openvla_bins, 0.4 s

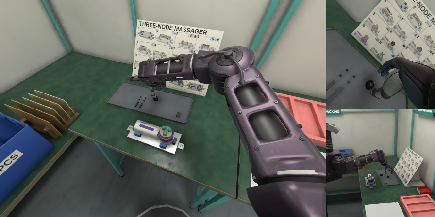R -35 -80 677, 0 66 75, 28 -72 63, 41, tips 13 13 104, 20 66 105, 6 66 105, -8 34 56, -18 33 50. Base. Camera 1316, 0 -65 -76

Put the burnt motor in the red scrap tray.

127 131 131 128 128 128 130 128 128 128 128 128 128 128 128 128 128 128 128 128 128 128 128 128 128
